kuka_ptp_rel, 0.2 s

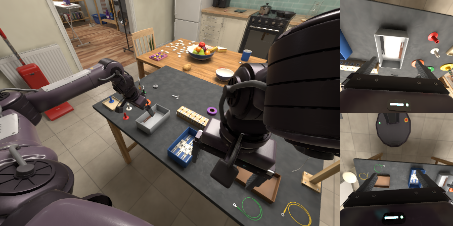R joints 155 12 -111 121 -48 50 -153, 307 18 321, 0 0 -100, 0 100 0, 110. L joints 57 76 -56 93 -69 -10 95, 536 440 122, 37 -4 -93, 10 99 0, 110. Torso joints 719. Camera 126 44 634, 62 36 -70, 50 -87 0

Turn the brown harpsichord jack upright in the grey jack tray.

L: PTP_REL {A1 -1.72, A2 -0.18, A3 -0.70, A4 -0.44, A5 2.43, A6 -0.25, A7 -0.68}
L: GRIP(70.0)
